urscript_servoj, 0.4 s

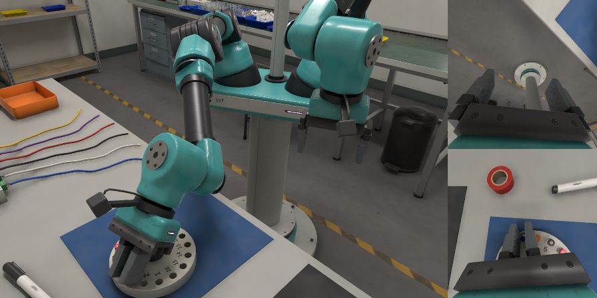R joints -16 82 43 -71 37 -106, 954 -7 47, 68 -16 -72, -23 -97 0, 12. L joints -6 37 96 -26 52 23, 654 257 162, 0 0 -100, 0 -100 0, 94. Camera 1232 265 500, -79 -30 -53, -36 93 0
servoj([-0.2827, 1.4368, 0.7459, -1.2317, 0.6461, -1.8493]) # right
rq_move(221) # right
servoj([-0.1077, 0.6378, 1.6828, -0.4458, 0.9105, 0.3995]) # left
rq_move(0) # left

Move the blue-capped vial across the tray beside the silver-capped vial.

servoj([-0.2852, 1.4303, 0.7474, -1.2252, 0.6495, -1.8551]) # right
rq_move(233) # right
